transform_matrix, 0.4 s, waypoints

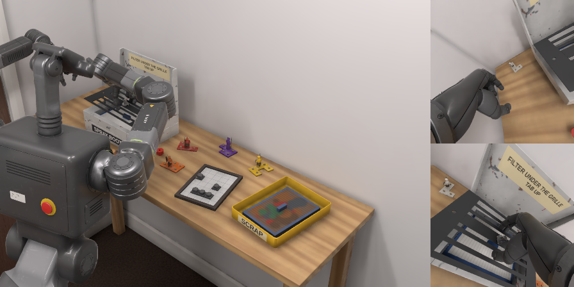R 595 131 129, 3 5 -100, 96 -29 1, 53, tips 15 12 124, 24 80 126, 7 81 126, -10 43 56, -22 41 51. L 625 405 154, 0 0 -100, -99 12 0, 23, tips 15 -21 124, 15 -73 125, 6 -43 74, -10 -40 66, -22 -39 60. Base. Camera -887 -890 1087, 77 34 -54, 41 -91 1
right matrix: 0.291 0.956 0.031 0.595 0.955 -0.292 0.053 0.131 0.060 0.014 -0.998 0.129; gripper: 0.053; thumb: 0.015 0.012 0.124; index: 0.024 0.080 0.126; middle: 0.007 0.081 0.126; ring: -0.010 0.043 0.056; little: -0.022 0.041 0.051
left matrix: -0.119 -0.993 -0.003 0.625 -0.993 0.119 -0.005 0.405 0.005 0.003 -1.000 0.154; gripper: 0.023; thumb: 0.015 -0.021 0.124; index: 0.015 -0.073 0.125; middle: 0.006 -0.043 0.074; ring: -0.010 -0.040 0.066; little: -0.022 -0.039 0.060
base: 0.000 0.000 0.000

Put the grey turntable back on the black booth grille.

right matrix: 0.292 0.956 0.031 0.594 0.955 -0.293 0.053 0.129 0.060 0.014 -0.998 0.125; gripper: 0.038; thumb: 0.016 0.034 0.121; index: 0.023 0.069 0.124; middle: 0.006 0.069 0.123; ring: -0.011 0.042 0.056; little: -0.021 0.041 0.051
left matrix: -0.120 -0.993 -0.003 0.625 -0.993 0.120 -0.005 0.404 0.005 0.002 -1.000 0.154; gripper: 0.022; ring: -0.010 -0.040 0.065; little: -0.021 -0.039 0.059
